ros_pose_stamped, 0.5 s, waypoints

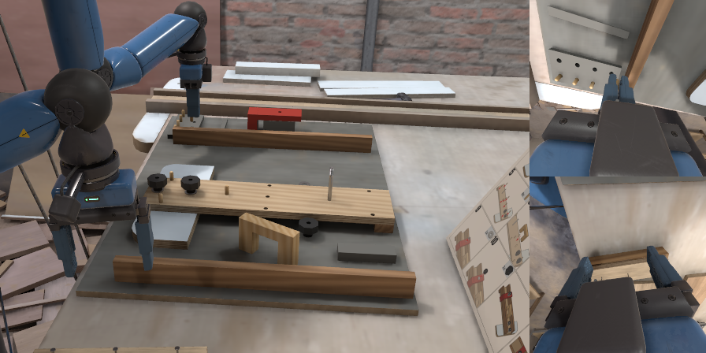R 320 -160 948, 6 1 -100, 95 31 6, 90. L 197 543 887, 0 1 -100, 24 -97 -1, 7. Base. Camera 654 -749 1411, -19 87 -46, 98 22 2
right_pose: {position: {x: 0.3203, y: -0.1597, z: 0.9477}, orientation: {x: 0.587, y: 0.809, z: 0.022, w: 0.020}}
right_gripper: {position: 0.0903}
left_pose: {position: {x: 0.1974, y: 0.5432, z: 0.8868}, orientation: {x: -0.993, y: -0.119, z: 0.000, w: 0.003}}
left_gripper: {position: 0.0067}
base: {forward: 0.0000, left: 0.0000, turn_left: 0.000}

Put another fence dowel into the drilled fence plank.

right_pose: {position: {x: 0.3205, y: -0.1600, z: 0.9476}, orientation: {x: 0.587, y: 0.809, z: 0.022, w: 0.020}}
left_pose: {position: {x: 0.2941, y: 0.4473, z: 0.9109}, orientation: {x: -0.994, y: -0.110, z: -0.001, w: -0.002}}
left_gripper: {position: 0.0000}
base: {forward: -0.0001, left: 0.0001, turn_left: 0.000}
